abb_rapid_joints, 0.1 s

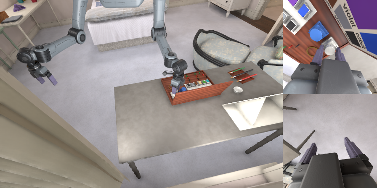R joints 22 13 7 77 42 -105 -52, 519 -439 216, 0 0 -100, 0 -100 0, 94. L joints -7 -5 24 96 24 -87 19, 334 405 75, 0 0 -100, 93 -38 0, 41. Torso joints 597. Base. Camera 992 375 789, -62 -22 -75, -23 97 -9
T_ROB_R: MoveAbsJ [22.3,13.4,6.5,77.2,41.6,-104.8,-51.8], vmax, fine, tool0;
T_ROB_R: g_MoveTo 94.0;
T_ROB_L: MoveAbsJ [-7.2,-4.9,24.2,95.6,24.4,-86.8,18.9], vmax, fine, tool0;
T_ROB_L: g_MoveTo 41.3;
Set_torso [596.5];
Set_base [0.0,0.0,0.0];

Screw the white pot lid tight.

T_ROB_L: MoveAbsJ [-5.9,-4.3,21.6,94.3,37.8,-86.4,35.0], vmax, fine, tool0;
Set_base [0.1,0.1,0.0];
